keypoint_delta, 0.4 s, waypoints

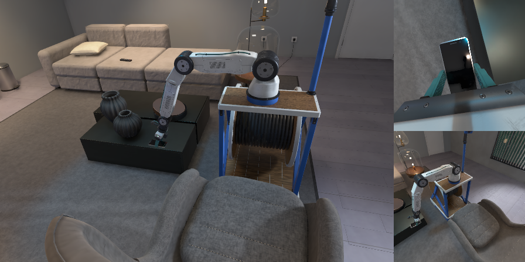R -331 1071 1423, -33 94 9, 32 2 95, 65. Camera 1491, -3 57 82, 100 5 0

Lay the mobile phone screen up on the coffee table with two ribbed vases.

R531553631497502529514500500
